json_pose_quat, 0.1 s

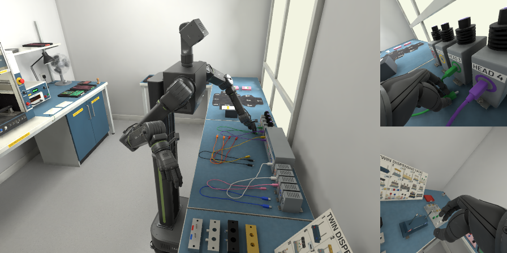R 181 -601 1161, 25 -17 -95, 60 -75 29, 25, tips 12 20 105, 20 58 105, 5 58 105, -8 33 55, -18 32 50. L 450 471 818, 38 -4 -92, -12 -99 -1, 5, tips 12 -29 104, 18 -46 104, 1 -47 106, -8 -33 50, -18 -33 45. Base. Camera 398 -1175 1698, -25 85 -46, 96 27 -1
{"right": {"position": [0.181, -0.601, 1.161], "rotation": [0.122, 0.931, 0.332, 0.092], "gripper": 0.025, "thumb": [0.012, 0.020, 0.105], "index": [0.020, 0.058, 0.105], "middle": [0.005, 0.058, 0.105], "ring": [-0.008, 0.033, 0.055], "little": [-0.018, 0.032, 0.050]}, "left": {"position": [0.450, 0.471, 0.818], "rotation": [0.007, 0.979, -0.059, 0.197], "gripper": 0.005, "thumb": [0.012, -0.029, 0.104], "index": [0.018, -0.046, 0.104], "middle": [0.001, -0.047, 0.106], "ring": [-0.008, -0.033, 0.050], "little": [-0.018, -0.033, 0.045]}, "base": [0.000, 0.000, 0.000]}

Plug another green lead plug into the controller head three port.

{"right": {"position": [0.181, -0.600, 1.161], "rotation": [0.122, 0.931, 0.332, 0.091], "thumb": [0.013, 0.020, 0.105], "index": [0.020, 0.059, 0.106], "little": [-0.018, 0.033, 0.050]}, "left": {"position": [0.444, 0.468, 0.814], "rotation": [0.011, 0.979, -0.059, 0.193], "gripper": 0.000, "thumb": [0.015, -0.050, 0.096], "index": [0.018, -0.038, 0.101], "middle": [0.004, -0.033, 0.099], "ring": [-0.008, -0.034, 0.047], "little": [-0.018, -0.034, 0.044]}}
